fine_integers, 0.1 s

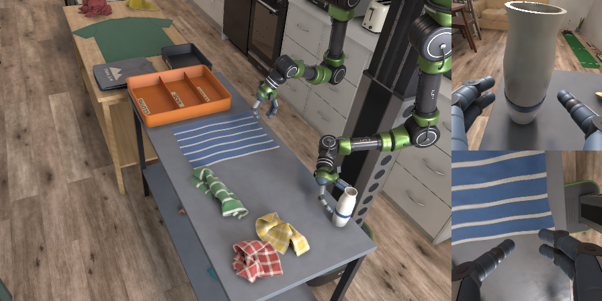R 399 -171 163, 0 0 -100, -100 10 0, 31, tips 0 -25 146, 12 24 146, -12 23 146. L 347 327 81, -1 91 -42, 100 1 0, 83, tips 0 50 146, 12 -50 147, -12 -50 147. Base. Camera 1150 924 1083, -35 -67 -65, -90 42 5
39947,-17111,16253,-21061,23271,46,3103,0,-2464,14553,1152,2361,14636,-1151,2337,14633,34674,32724,8138,-15119,-15310,-9680,8278,0,5011,14589,1152,-4976,14673,-1151,-4977,14675,0,0,0

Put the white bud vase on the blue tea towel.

39956,-17141,16243,-21061,23271,49,3147,0,-2492,14559,1151,2367,14677,-1152,2399,14636,34649,33924,7607,-15133,-15310,-9701,8685,0,5292,14580,1151,-5094,14672,-1151,-5094,14674,3,-1,-2
